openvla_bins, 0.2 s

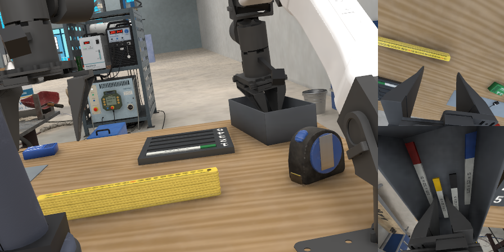R 175 -14 793, 21 91 37, -94 28 -17, 20. L -181 14 482, 16 97 20, -98 18 -8, 75. Camera 203, -14 -97 -22

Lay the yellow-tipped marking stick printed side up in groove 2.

128 128 128 128 128 129 21 128 128 128 128 128 128 255
